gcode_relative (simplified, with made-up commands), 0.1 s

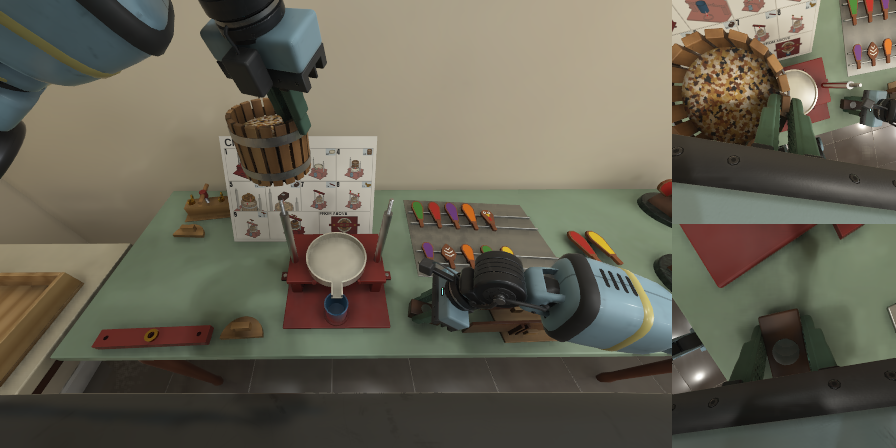R 379 -198 18, 11 35 -93, 95 -30 0, 35. L 494 54 411, 34 -18 -92, -46 -89 0, 10. Base. Head 0 48. Camera 174 0 550, 67 0 -74, 0 -100 0

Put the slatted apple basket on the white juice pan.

T1 G91 G1 X0.0 Y0.0 Z0.0 A0.0 B0.0 C0.0 S25.3
T2 G91 G1 X-3.3 Y-8.6 Z0.1 A-0.4 B-0.1 C-0.2 S0.1
